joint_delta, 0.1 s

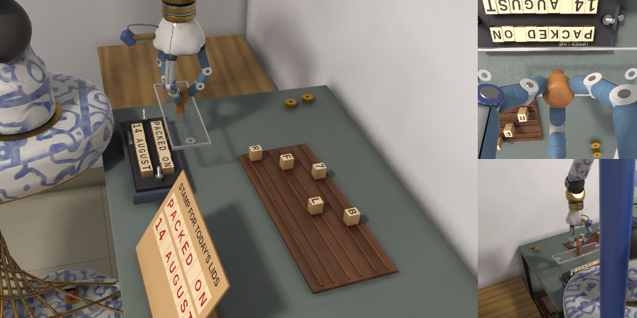R joints 23 6 21 135 -2 41 -60, 358 -14 941, -2 1 -100, 51 86 0, 25, tips 0 -20 146, 18 11 146, -18 11 146. Torso joints 527. Base. Camera 199 -949 1499, 23 76 -61, 96 -27 3

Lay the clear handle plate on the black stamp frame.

R502496500502503501496485t500513494i481491490m518491490 B486495500
